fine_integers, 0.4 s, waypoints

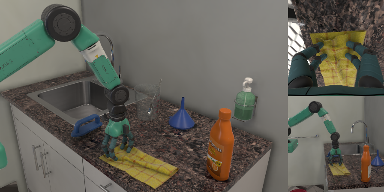R 541 -127 16, 0 0 -100, 99 10 0, 57, tips 19 -39 146, 18 34 146, -18 33 146, -18 -34 146. Camera 8 -855 636, 62 68 -39, 74 -67 1
54111,-12709,1592,21039,23302,-22,5735,1851,-3911,14597,1842,3424,14642,-1842,3341,14634,-1842,-3360,14628

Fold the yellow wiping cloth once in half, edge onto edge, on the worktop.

54083,-12709,1560,21041,23300,-29,0,1851,-555,13730,1842,-830,13058,-1842,-765,13098,-1842,742,13094
